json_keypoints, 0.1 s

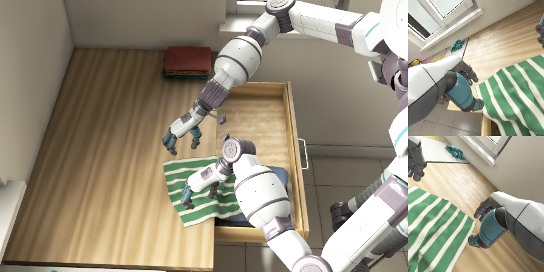R 737 -163 215, 1 0 -100, 95 30 1, 55, tips 21 20 153, 30 96 154, 6 96 154. L 675 62 209, 2 0 -100, -93 -37 -2, 56, tips 21 -20 153, 30 -96 155, 6 -96 155. Base. Camera 682 1061 1618, -1 -67 -74, -100 1 1
{"right": {"points": [735.5, -162.7, 335.0, 701.2, -174.0, 214.6, 772.9, -151.1, 215.5], "thumb": [21.1, 20.1, 153.0], "index": [30.3, 95.9, 154.4], "middle": [5.7, 95.7, 154.5]}, "left": {"points": [672.9, 62.1, 329.4, 640.0, 48.1, 208.8, 710.1, 76.3, 210.0], "thumb": [20.9, -20.0, 153.4], "index": [30.3, -95.9, 154.7], "middle": [5.8, -96.2, 154.9]}, "base": [0.0, 0.0, 0.000]}

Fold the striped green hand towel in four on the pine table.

{"right": {"points": [755.7, -160.9, 324.5, 720.4, -172.7, 204.3, 792.1, -149.3, 204.7], "thumb": [21.2, 20.4, 153.0], "index": [30.3, 96.1, 154.4], "middle": [5.7, 95.0, 154.4]}, "left": {"points": [687.4, 65.6, 320.9, 654.7, 50.4, 200.4, 723.9, 80.7, 201.5], "thumb": [21.0, -19.7, 153.4], "index": [30.3, -96.0, 154.7], "middle": [5.8, -96.3, 154.9]}, "base": [0.0, -0.1, 0.000]}
